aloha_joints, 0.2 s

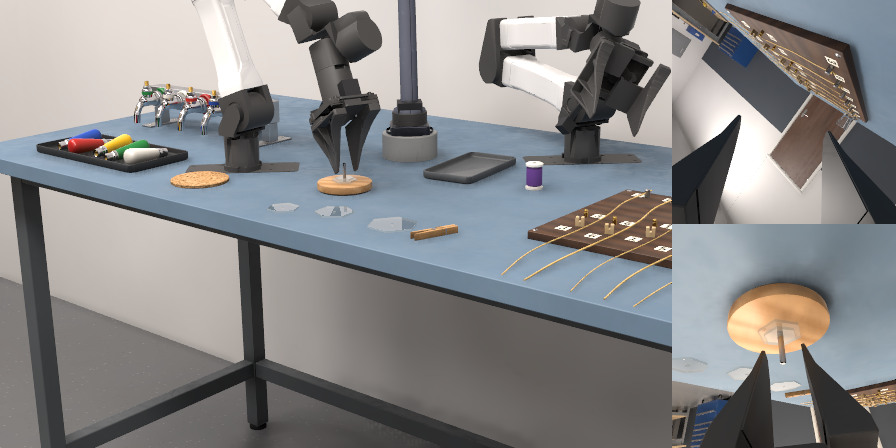R joints 52 -20 142 31 103 23, 226 -118 41, 45 22 -87, -45 89 0, 32. L joints -25 -83 167 26 64 17, 268 304 110, 95 -3 -30, -10 91 -41, 75. Camera 1998 -108 461, -96 -1 -28, -1 100 -3
[-0.438, -1.446, 2.908, 0.449, 1.123, 0.292, 1.00, 0.914, -0.352, 2.472, 0.542, 1.789, 0.396, 0.42]

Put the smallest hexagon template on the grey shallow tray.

[-0.438, -1.446, 2.908, 0.449, 1.123, 0.292, 1.00, 0.914, -0.339, 2.505, 0.495, 1.789, 0.401, 0.42]
